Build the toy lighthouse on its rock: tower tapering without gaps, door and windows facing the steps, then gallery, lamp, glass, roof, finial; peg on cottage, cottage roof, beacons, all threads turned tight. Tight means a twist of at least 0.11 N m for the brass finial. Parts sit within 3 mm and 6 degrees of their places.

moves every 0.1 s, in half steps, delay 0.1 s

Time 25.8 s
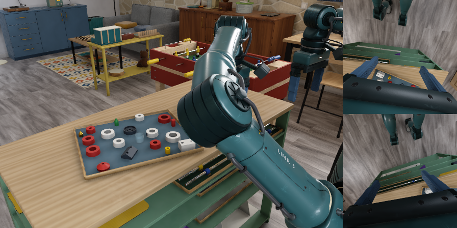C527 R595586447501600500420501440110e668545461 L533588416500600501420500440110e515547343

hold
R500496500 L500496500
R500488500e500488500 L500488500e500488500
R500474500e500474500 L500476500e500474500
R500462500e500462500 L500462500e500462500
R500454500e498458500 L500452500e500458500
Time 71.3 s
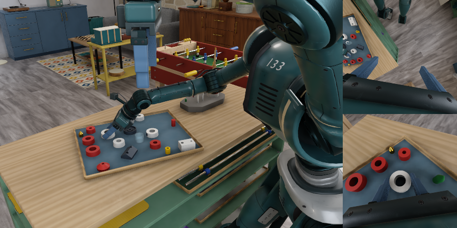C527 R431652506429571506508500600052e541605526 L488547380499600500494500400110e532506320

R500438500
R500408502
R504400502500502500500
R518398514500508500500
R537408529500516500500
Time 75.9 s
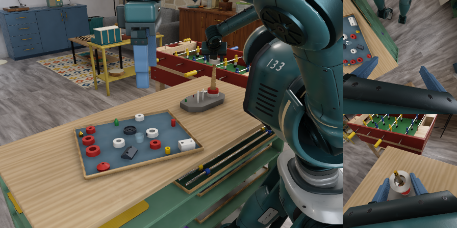C527 R550607597514571569598499481052e605528538 L488547380499600500494500400110e532506320

R500612500
R500602500
R500584500
R500562498
R500546498
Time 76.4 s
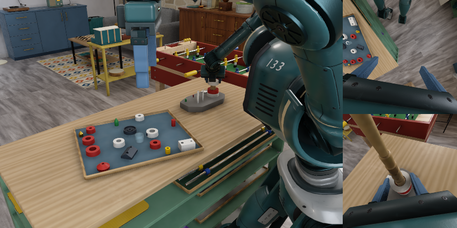C527 R550633597513571569598500481052e595540546 L488547380499600500494500400110e532506320

R500534498500498500500
hold
R500504500
hold
hold
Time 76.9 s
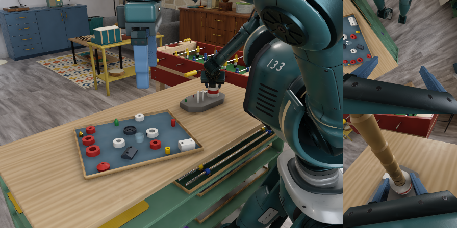C527 R550638597513570570598500482052e592544547 L488547380499600500494500400110e532506320

R500504500498500500515
hold
hold
hold
R497486490
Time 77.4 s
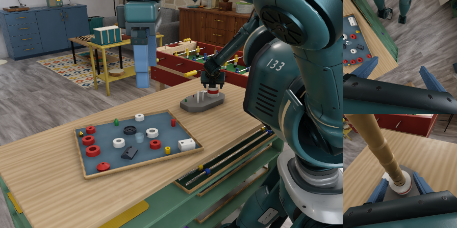C527 R550639597513571569598500482067e592544547 L488547380499600500494500400110e532506320

R494466469
R482452447500498500500
R470446430500494500500e521484490
R451458424500486500497
R433480423500476500500
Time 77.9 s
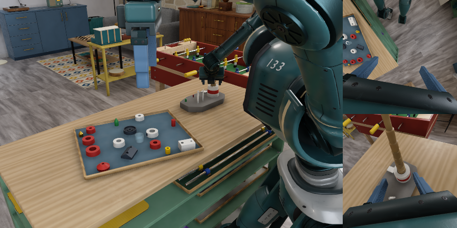C527 R545629585511571570599500485067e596540546 L488547380499600500494500400110e532506320

R418498426500468500500
R414506427500466500500
R412506427500468500500
R412506427500468500500
R412506425500466500500
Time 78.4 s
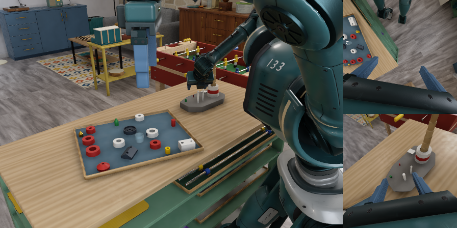C527 R524628565491571570599500512064e589547548 L488547380499600500494500400110e532506320

R414506425500466500500
R414506425500466500500
R414504425500468500500
R414506425500468502500
R414506425500466502500
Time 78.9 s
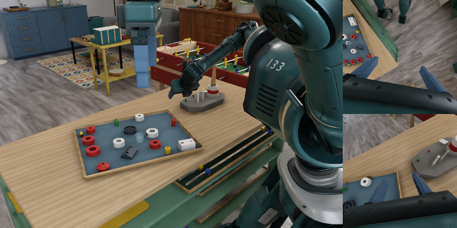C527 R502629545471571564591499541064e577563551 L488547380499600500494500400110e532506320

R412506425500466500500
R413504423500466500500e437550484
R415506423500466500500
R415504423500466500500
R417506421498468500500
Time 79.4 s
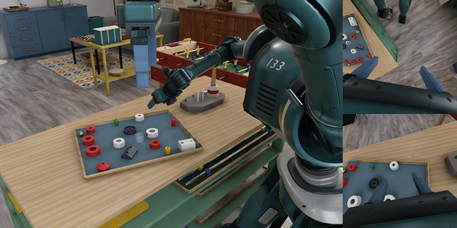C527 R479630525453571553574499567064e561577547 L488547380499600500494500400110e532506320

R415506421498468502500
R417506421500466502500
R417506421500466500500
R417506421500466500500
R417506421498466500500
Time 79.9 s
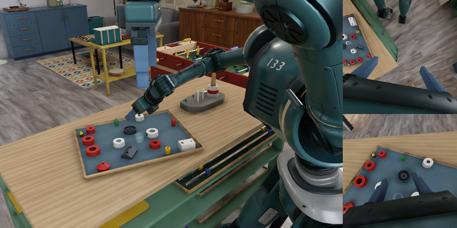C527 R457632504440571537552500586064e545587539 L488547380499600500494500400110e532506320

R417506421498466500500
R417508421500466500500
R419516422500466500500
R423528424498466500500
R433534434498470502500
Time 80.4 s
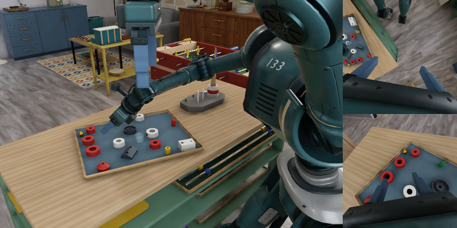C527 R436635484432571517524499597064e530591527 L488547380499600500494500400110e532506320

R452534450500476502500
R471526470500484500500
R487512488
hold
hold
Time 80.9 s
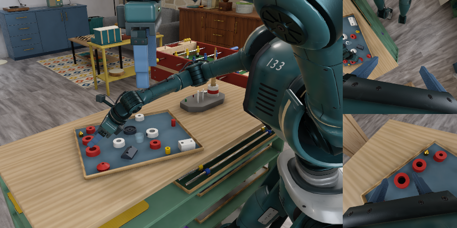C527 R426640474430571506508500600064e523594518 L488547380499600500494500400110e532506320

hold
hold
R500502502
R502504502
hold
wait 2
